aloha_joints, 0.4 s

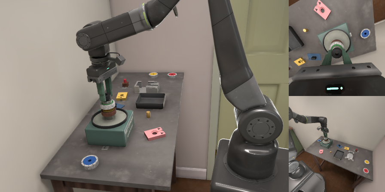R joints -10 29 77 0 73 -165, 565 19 1074, 0 0 -100, 10 100 0, 32. Torso joints 468. Base. Camera 118 685 1447, 36 -82 -44, -93 -37 -7
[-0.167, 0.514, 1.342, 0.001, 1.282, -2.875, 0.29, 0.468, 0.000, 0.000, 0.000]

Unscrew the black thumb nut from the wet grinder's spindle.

[-0.167, 0.514, 1.340, 0.001, 1.284, -2.875, 0.42, 0.468, 0.000, 0.000, 0.000]
